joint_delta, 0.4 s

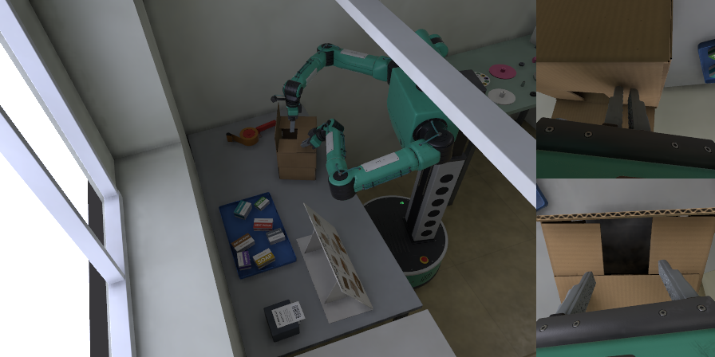R joints 83 46 -80 104 83 -92 60, 597 -217 270, 9 3 -100, -4 -100 -3, 86. L joints 82 15 -98 113 34 -71 79, 549 -110 224, 61 -36 -71, 50 87 0, 8. Torso joints 693. Base. Camera 737 1329 1635, 0 -66 -75, -99 9 -8

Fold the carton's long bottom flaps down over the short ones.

R527523545526467564263474 L497500498496504502498501 B500500500
